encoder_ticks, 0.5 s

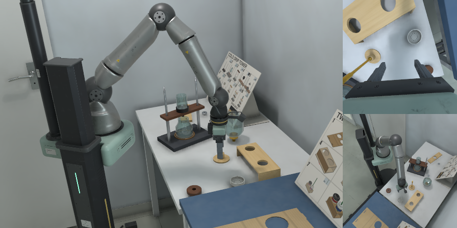R joints 62 41 -17 113 24 29 -22, 151 -454 119, 0 1 -100, -97 -26 0, 80. Torso joints 550. Base. Camera -1237 -926 954, 82 40 -41, 40 -91 -9
2755,2520,1849,3337,2324,2380,1796,80,550,0,0,2048

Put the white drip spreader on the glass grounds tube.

2858,2668,1875,3163,2329,2399,1742,80,550,0,0,2048
